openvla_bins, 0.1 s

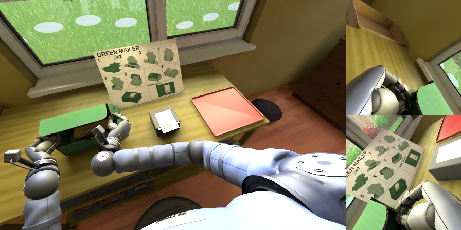R -254 10 581, -66 -44 61, 75 -37 54, 0, tips 14 40 125, 24 53 126, 7 56 126, -10 43 56, -22 41 51. L -462 72 531, 0 -63 77, 98 -15 -12, 1, tips 14 -38 125, 21 -54 125, 3 -55 127, -12 -45 121, -25 -49 109. Base. Head -20 52. Camera 588, 0 -62 -78

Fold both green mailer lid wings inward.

128 128 128 128 128 128 0 128 126 129 128 128 128 128 129 128 128 128 128 128 128 128 128 128 128 128 128 128 1 128 128 128 128 128 128 128 128 128 128 128 128 128 128 128 128 128 128 128 128
